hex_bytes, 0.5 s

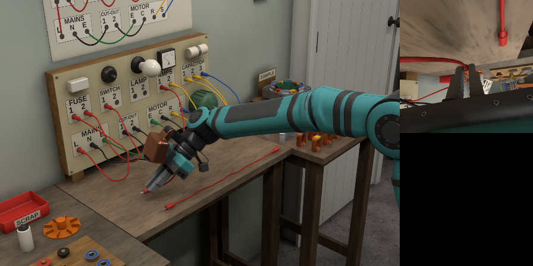R -152 677 1147, -68 66 -31, 50 11 -86, 10. Base. Camera 723, -1 41 91, 100 3 0

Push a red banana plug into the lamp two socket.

7EC8904DDCCBBAE706FFA800800800
